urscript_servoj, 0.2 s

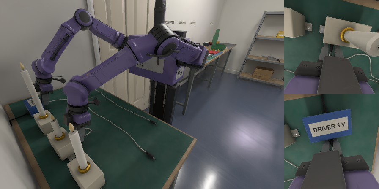R joints 130 24 6 85 -34 -43 32, 600 -384 40, 21 -16 -96, -7 -99 15, 14. L joints 114 -8 34 63 -27 -57 58, 625 2 40, 22 -2 -97, -7 -100 0, 24. Torso joints 685. Base. Camera 773 421 456, -70 -51 -49, -60 80 3
servoj([2.2745, 0.4188, 0.1113, 1.4919, -0.5990, -0.7494, 0.5658]) # right
rq_move(216) # right
servoj([1.9957, -0.1428, 0.5913, 1.0980, -0.4780, -0.9919, 1.0109]) # left
rq_move(190) # left
set_torso([0.685])
set_base([0.000, 0.000, 0.0000])

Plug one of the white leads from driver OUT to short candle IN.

servoj([2.2756, 0.4200, 0.1104, 1.4940, -0.5986, -0.7502, 0.5652]) # right
rq_move(179) # right
servoj([1.9890, -0.1455, 0.5940, 1.0860, -0.4708, -1.0065, 1.0101]) # left
rq_move(179) # left
